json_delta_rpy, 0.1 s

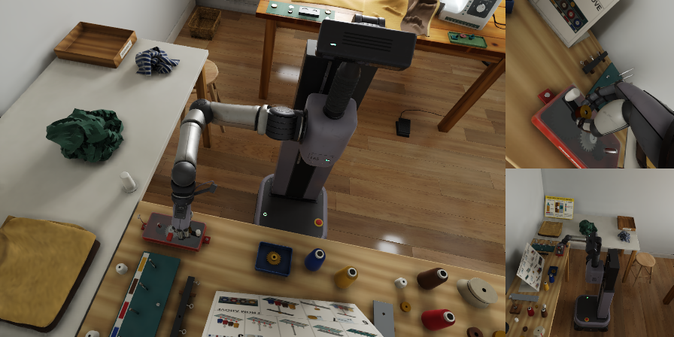R 433 -406 831, -1 0 -100, 100 1 -1, 17, tips 11 26 104, 20 55 105, 5 55 105, -8 34 53. Base. Camera 761 -202 1728, -55 -3 -83, -14 99 6

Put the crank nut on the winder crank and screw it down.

{"arm": {"rotation": {"roll": 0.0, "pitch": -0.1, "yaw": -11.8}, "grip": 0.02, "ring": {"ring_x": 0.0, "ring_y": 0.0, "ring_z": -1.2}}}
